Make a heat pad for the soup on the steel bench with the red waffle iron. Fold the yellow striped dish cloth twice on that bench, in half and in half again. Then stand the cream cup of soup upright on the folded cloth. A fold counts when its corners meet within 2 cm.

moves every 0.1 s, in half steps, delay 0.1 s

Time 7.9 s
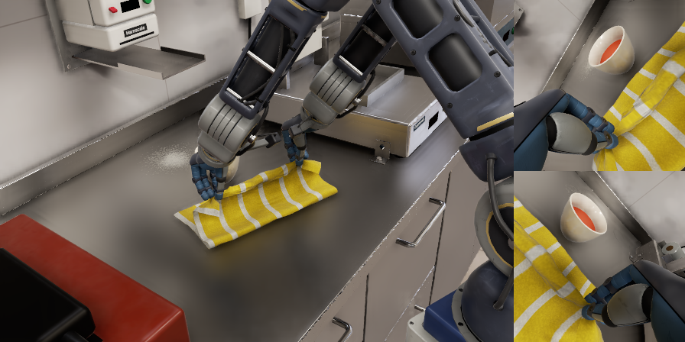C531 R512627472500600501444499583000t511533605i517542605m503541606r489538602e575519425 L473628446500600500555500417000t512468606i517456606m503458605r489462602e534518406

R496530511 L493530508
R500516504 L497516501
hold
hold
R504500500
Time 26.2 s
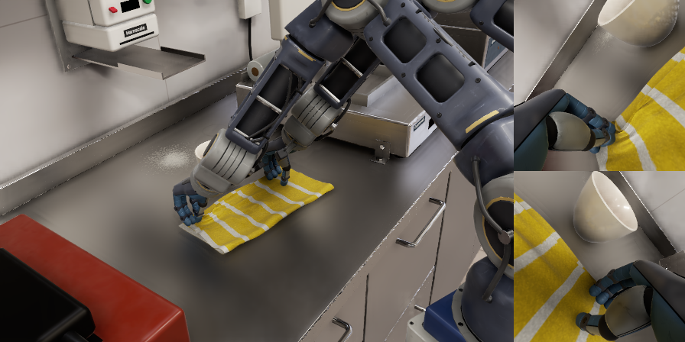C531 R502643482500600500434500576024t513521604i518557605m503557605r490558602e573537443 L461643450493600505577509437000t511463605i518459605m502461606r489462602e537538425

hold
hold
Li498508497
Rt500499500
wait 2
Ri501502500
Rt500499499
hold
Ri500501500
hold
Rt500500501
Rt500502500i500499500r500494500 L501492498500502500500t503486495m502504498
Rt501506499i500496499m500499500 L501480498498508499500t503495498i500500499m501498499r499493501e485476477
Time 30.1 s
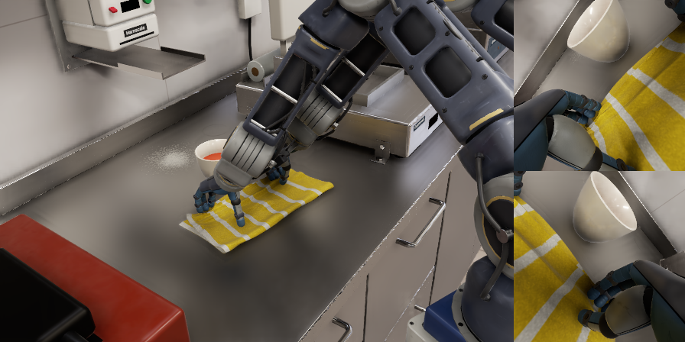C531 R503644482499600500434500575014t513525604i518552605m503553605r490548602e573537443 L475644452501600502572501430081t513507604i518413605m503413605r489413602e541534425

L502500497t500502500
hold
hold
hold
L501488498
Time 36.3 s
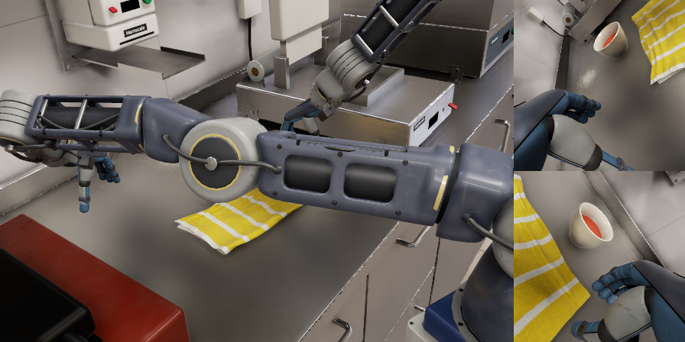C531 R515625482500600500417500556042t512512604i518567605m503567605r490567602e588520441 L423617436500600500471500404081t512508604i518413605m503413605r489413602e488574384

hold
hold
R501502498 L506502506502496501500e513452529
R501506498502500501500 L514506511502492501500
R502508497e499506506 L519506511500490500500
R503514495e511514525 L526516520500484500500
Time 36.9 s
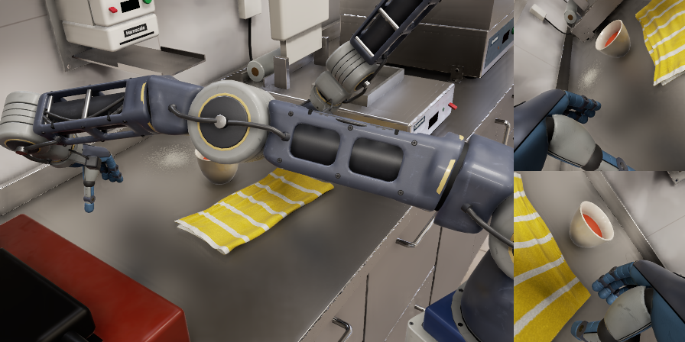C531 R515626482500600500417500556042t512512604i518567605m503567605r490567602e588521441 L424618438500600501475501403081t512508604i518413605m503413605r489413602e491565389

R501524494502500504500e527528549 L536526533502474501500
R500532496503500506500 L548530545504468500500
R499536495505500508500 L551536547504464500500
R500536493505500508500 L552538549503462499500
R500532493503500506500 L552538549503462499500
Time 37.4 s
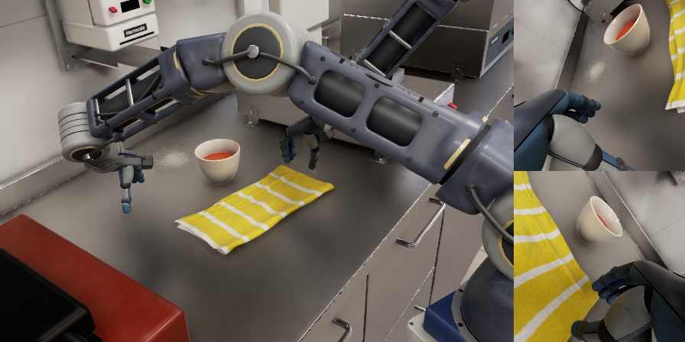C531 R515634481496600503417495556042t512512604i518567605m503567605r490567602e594529453 L435626448499600504502504400081t512508604i518413605m503413605r489413602e503548401

R500526496502500504500 L550538548503464502500
R500520496 L551540547503466502500
R499516497 L544542540503474499500
R501516498 L524540521500486500500
R501516498 L509538508
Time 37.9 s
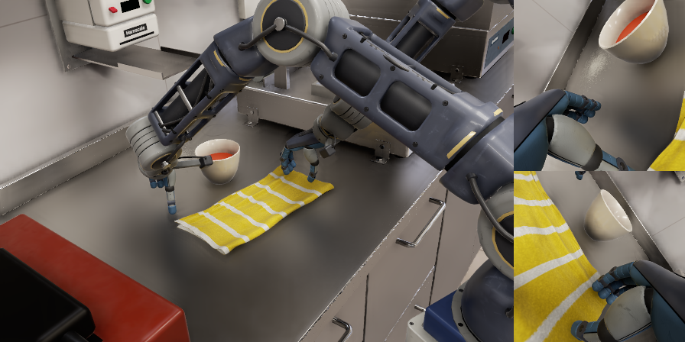C531 R514641480493600505417492556042t512512604i518567605m503567605r490567602e596537460 L447638461498600506531506405081t512508604i518413605m503413605r489413602e513542410

R503514499 L503530502
R503510499 L501520498
L501508498
L500504496
L498504492
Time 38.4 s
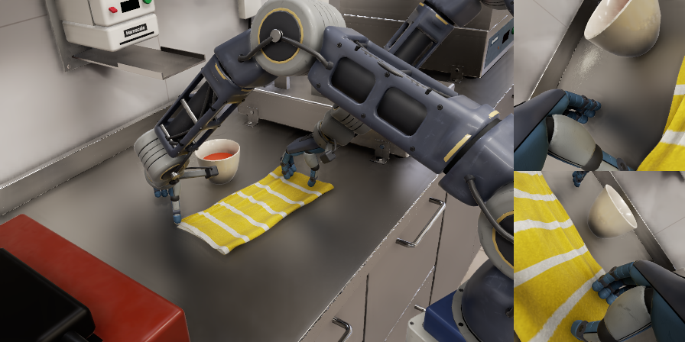C531 R514643480493600505417492556042t513512604i518567605m503567605r490567602e596539461 L448644462498600505532506405081t512509604i518413605m503413605r489413602e512546411

L497504489
L498504487e497506501
L496504486
Rt500500501 L498504487
L498504487
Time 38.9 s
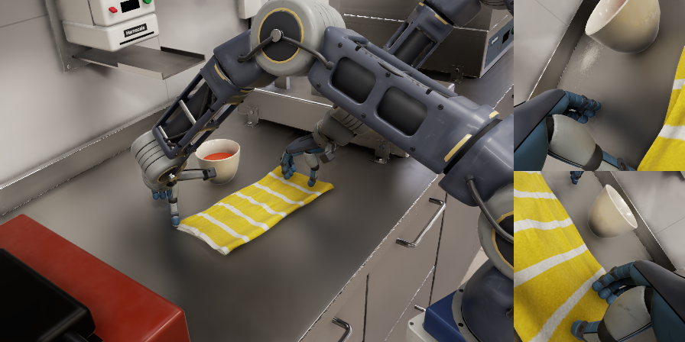C531 R514643480493600504417492556042t513512604i518567605m503567605r490567602e596539461 L447644460498600505532505405081t513509604i518413605m503413605r489413602e512546411

L501504491
Lt499499500
hold
Lt499499500
R503502499 L500500496503496499500t499488501i500510500m500510500r500509500
R501496498500498500500 L500488496501486498500t499485501i500512500m500512500r500511500
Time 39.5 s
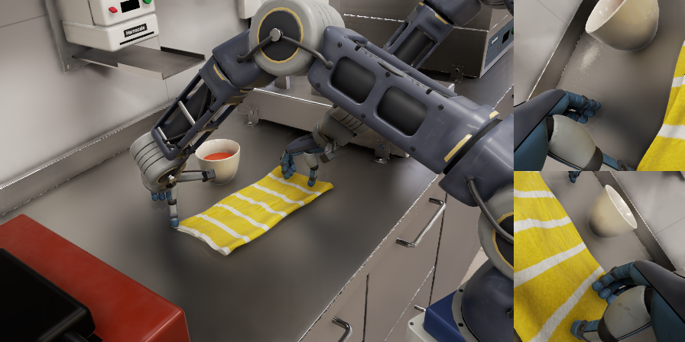C531 R514643480494600504417492556042t512512605i518567605m503567605r490567602e596539461 L447644459498600505532505405081t513509604i518413605m503413605r489413602e512546411

R501484498500494500500 L502478497500478500500t500486501i500511500m500512500r500511500
R502468501499492497500t500499499e502472485 L506470494498472499500t500489500i500511500m500512500r500511500
R505456503499490495500t500500499 L511470486498468499500t500488500i500512500m500512500r500511500
R508448507497486494500 L513480478498468499500t500488500i500511500m500512500r500512500
R511446509496486495500 L517490475497468498500t500497500i500501500m500501500r500507500
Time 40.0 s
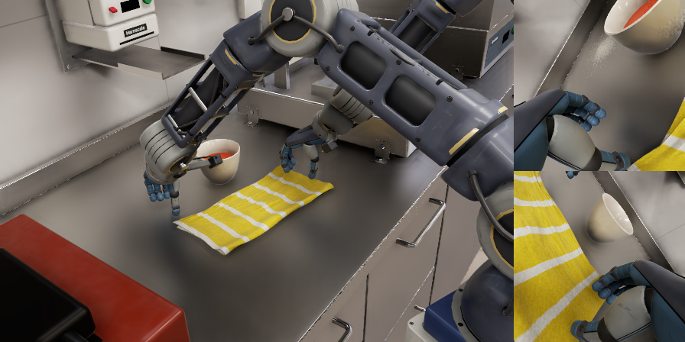C531 R515637481496600503414495551042t513512604i518567605m503567605r490567602e595533457 L448639457498600504552504415045t512490605i518432606m503432605r489431602e517539411

R513450510498488496500 L519494472497468498500t501489498i500505499m500503499r500506500
R513460510498490496500 L519496472497470498500t500499500i500502500m500501500
R508470507498492496500 L518496473498472499500t501491498i499507499m500505499
R505482503 L514498480498478499500t500501500i500501500m500502500
R504492500 L507498488t500495499i500503500
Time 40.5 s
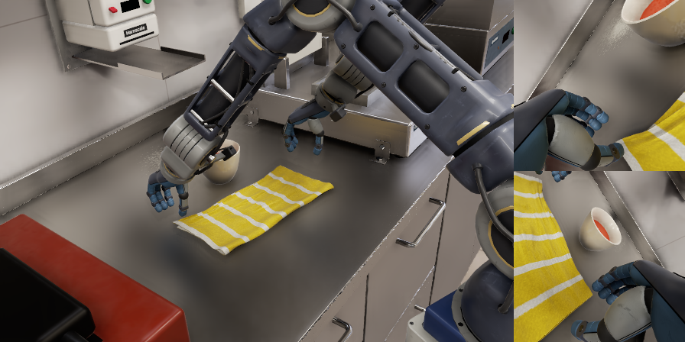C531 R517626483500600500409500541042t513512604i518567605m503567605r490567602e590521444 L452637450499600501574501433028t513480604i518440605m503438605r489440602e523532412

Lt499503501i500499501m500501501
R501498498 L503498499500500500500
Li500499500m500501500
L500502500
L496510502498500499500
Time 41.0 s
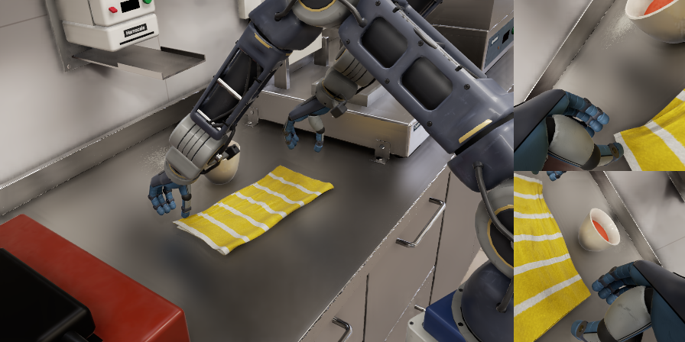C531 R518625484500600500409500541042t513512604i518567605m503567605r490567602e590521443 L453637449500600500577500437028t512480605i518440606m503440605r489440602e525532413

L494518503498500496500
L495522504
L497522501498500499500
L500520500
L501514498
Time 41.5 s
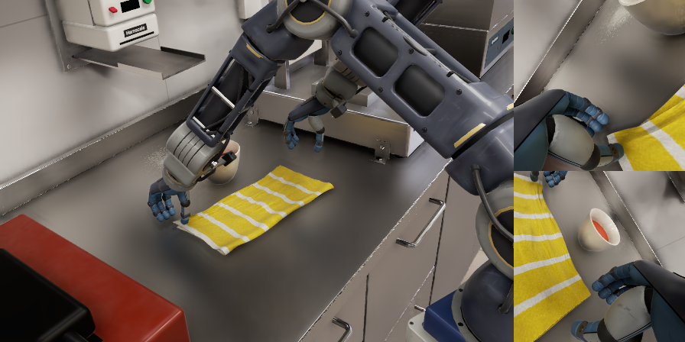C531 R518625484500600500409500541042t513512604i518567605m503567605r490567602e590521443 L452642450502600498577498437028t512481605i518440605m503440605r489440602e522536413

L503506499
Lt500495500i500505500m500505500r500506500
L505504496
L506504494498500499500t501495500i500505500m500505500r500506500
L506504494t501495500i500505500m500505500r500506500
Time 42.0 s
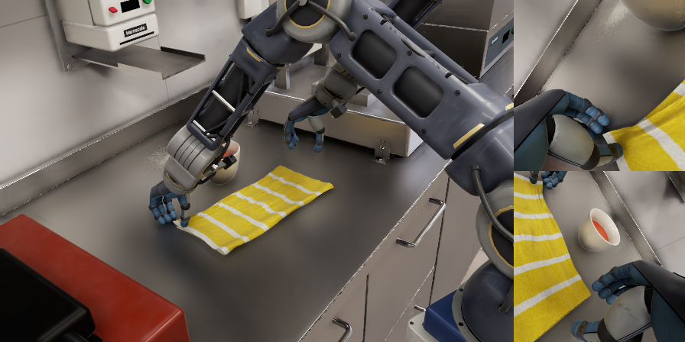C531 R518625484500600500409500541042t513512604i518567605m503567605r490567602e590521443 L452644449502600498577497437023t512479605i518444605m503444605r489444603e521536414

L506504494499500497500t501496500i500505500m500505500r500506500
L508504495t500496500i500505500m500505500r500506500
L508504495498500499500t500496500i500506500m500505500r500506499
L508504495498500499500t500495500i500506500m500505500r500506499
L506504494499500497500t501495500i500506500m500505500r500506500
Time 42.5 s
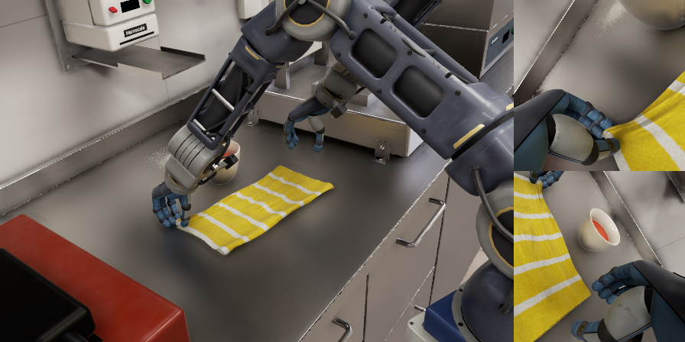C531 R518625484500600500409500541042t513512604i518567605m503567605r490567602e590521443 L453644448503600497577495437009t512473604i518451606m503451605r489453602e521536413

L507502492t501495500i500506499m500505500r500505500
L506502494498500499500t501495500i500507499m500505500r500505500
Lt500495500i500506498m500506500
Lt500494500m500506499
Lt501495499m500502499
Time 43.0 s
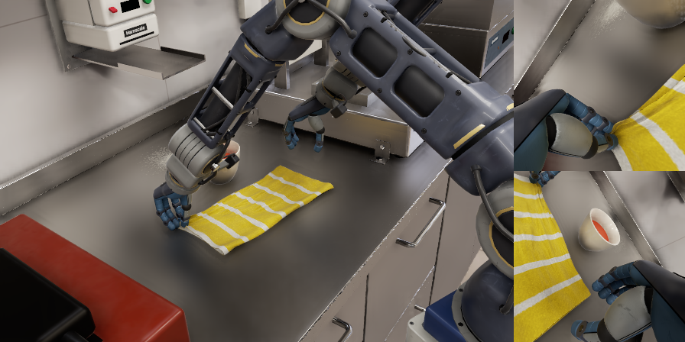C531 R518625484500600500409500541042t513512604i518567605m503567605r490567602e590521443 L454644448505600496577494437000t512469605i518457606m503458606r489461602e521535412

Lt502488496i499508497m500504498
Lt503482493i498511495m501505497
Lt503480493i498511495m501506497
hold
hold
hold
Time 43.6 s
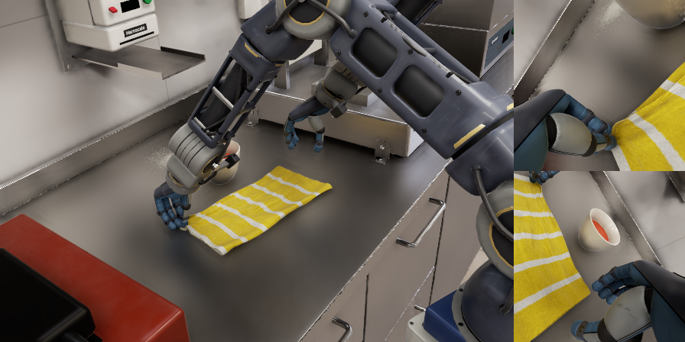C531 R518625484500600500409500541042t513512604i518567605m503567605r490567602e590521443 L454644448505600496577494437000t510468605i515459605m504461605r489462602e521535412

R500502500500484500500 L502500497t504482494m500504498r500499500
R498506499500468500500 L502498497t503491496i502503498m500497499r500494501
R500510500500464500500 L501496498t503503499i502490502m500489500r499485502
R500510500499464502500 Lt502509499i502491499m500487500r500487500
R500508500499464502500 L501496498t501511500i502487499m500486500r501492499
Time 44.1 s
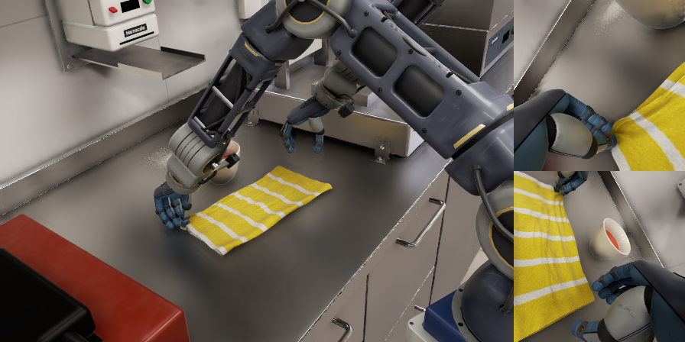C531 R517627484500600500402500520042t513512604i518567605m503567605r490567602e591524446 L454643448505600496577494437002t512468604i516454606m504454605r489452603e521535412

R498508499499464502500 L501494498t500507500i501491500m500492500r501494499
R497508498501464503500 Li501495501m500497500
R498508499502464501500 L502494497
R500508500500464500500 L502488497500506500500i500501500
R500508500499464502500e486530515 L501482498502510501500
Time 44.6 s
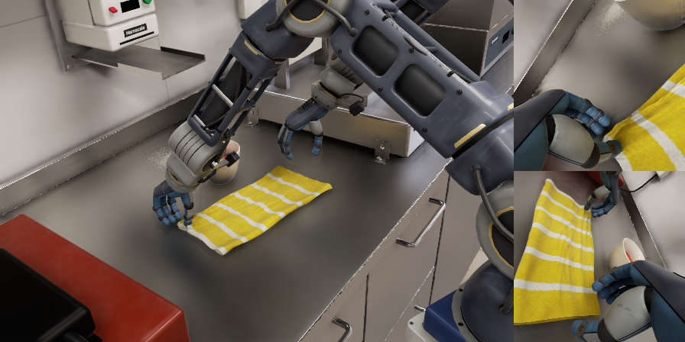C531 R516630484499600500401499486042t513512604i518567605m503567605r490567602e592530453 L454642447505600496577494436020t513477604i518444606m504445605r490444602e521534412

R500510500499464502500e486530512 L500472496503516502500
R498508499500464500500e486534515 L498464492503520502500t500506500i500494500m500494500r500494500
R498508499500464500500e488536516 L489464484503522502500t500512500i500488500m500488500r500489500
R498508499499464502500e487536513 L484470476503524502500m500489500r500489500
R497508498499464502500 L480474474502524504500
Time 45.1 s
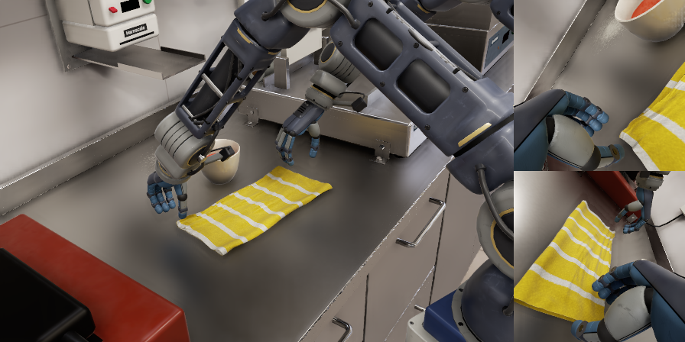C531 R516632484499600499412498453042t513512604i518567605m503567605r490567602e589538457 L452635445502600498565497424035t512484604i518437606m503436605r490436602e521530407

R498508499500464500500 L480478474502522504500
R499508497500464500500 L484482479503518502500
R499508497500466500500 L489486484503514502500
R500504500500480500500 L496492491
hold
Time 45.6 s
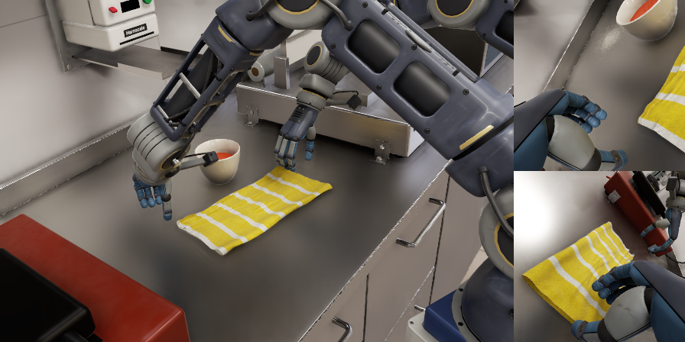C531 R515635484499600498432498427042t513512604i518567605m503567605r490567602e584549459 L447630440499600500551500414044t512489604i518433605m503432605r490432602e516528401

hold
R501498498502500501500
hold
hold
R501502498 L491492499500512500500
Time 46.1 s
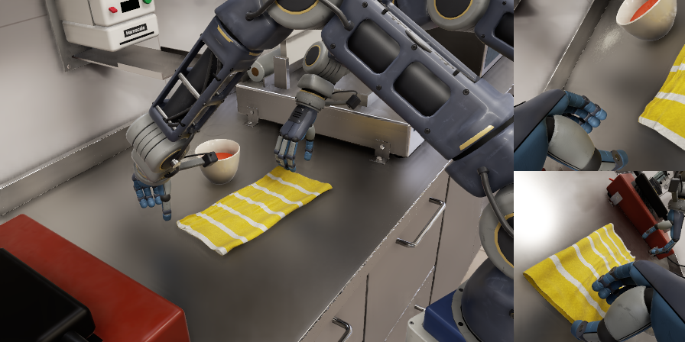C531 R515635484499600499432498426042t513512604i518567605m503567605r490567602e584549459 L448630440500600500551500414044t512489604i518433605m503432605r490432602e516528401

R501506498 L482484499500524500500
R502512497 L477482496500528500500
R502514497 L476480497500532500500
R501516498 L474478496500534500500
R499516497499502502500 L475478495500532500500
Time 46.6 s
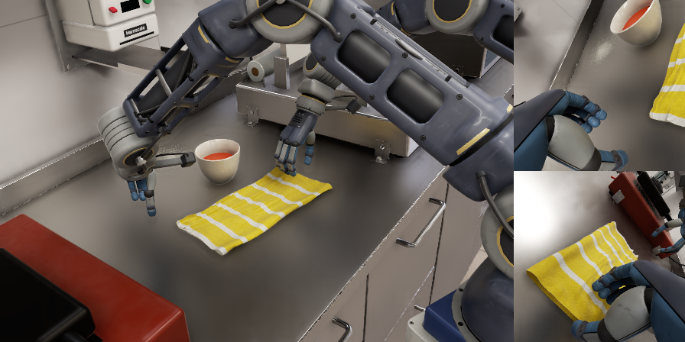C531 R515638484499600499432498426042t513512604i518567605m503567605r490567602e584551460 L442626440500600500529500404044t512489604i518433605m503432605r490432602e512532399

R499512497 L474478496500532500500
R503508499500500500500 L474480496500534500500
R503508499 L474480496500534500500
R501510498 L474478496502532501500
R501510498 L474478496502532501500
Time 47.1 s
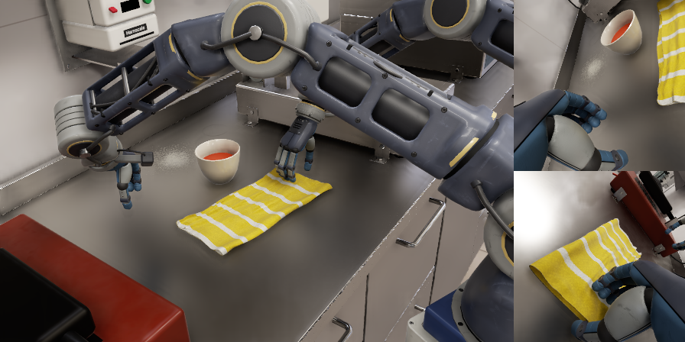C531 R515642484498600498432497427042t513512604i518567605m503567605r490567602e583553461 L434621439500600500498500400044t512489604i518433605m503432605r490432602e504540396

R501508498 L476480497500532500500
R503508499 L478482498500530500500
R503506499 L481484496500526500500
R503504499 L490488497500516500500
hold
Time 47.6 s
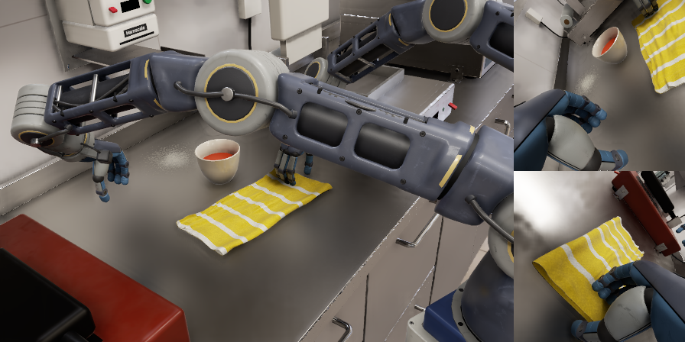C531 R514644484498600498432497427042t513512604i518567605m503567605r490567602e583555461 L428617439500600500471500404044t512489604i518433605m503432605r490432602e495555391

Rt500500501
hold
Rt500505500i500495500m500495500r500495500
R502504497
R499504495i500495500m500495500r500494500
R497504494t500505500i500495500m500495500r500494500
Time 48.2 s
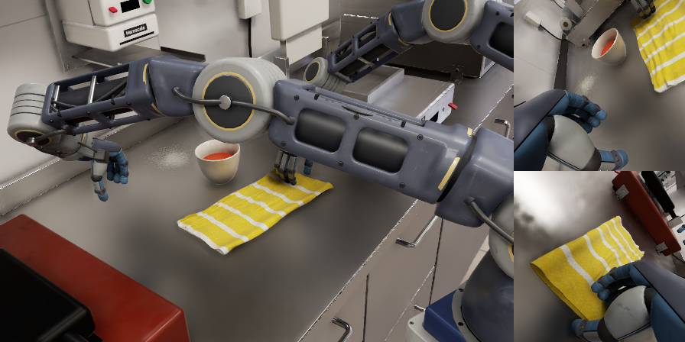C531 R514644484498600498432498427038t513513605i518563605m503564605r490564603e583555461 L428616439500600500470500405044t512489604i518433605m503432605r490432602e494558391

R498502492i500495500m500495500r500494500
R498502492t500505500i500495500m500495500r500494500
R498504492t500505500i500495500m500495500r500494500
R497504494t500505500i500495500m500495500r500494500
R496504491t500506500i500495500m500495500r500494500
